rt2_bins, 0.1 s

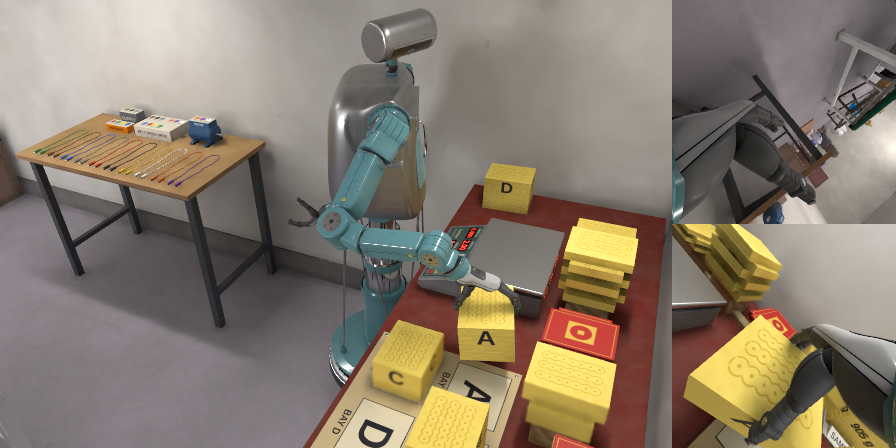R 307 -581 979, 14 -1 -99, 99 -10 14, 96, tips 15 -25 116, 21 117 118, 4 116 120. L -379 236 740, -92 2 39, 39 1 92, 96, tips 15 12 123, 21 -106 124, 4 -106 125. Base. Camera 151 -1670 1933, -16 83 -54, 99 14 -7

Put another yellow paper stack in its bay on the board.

0 123 111 120 129 128 118 0 128 128 128 128 128 128 128 128 128 128 128 128 128 128 128 0 128 128 128 128 128 128 128 128 128 128 128 128
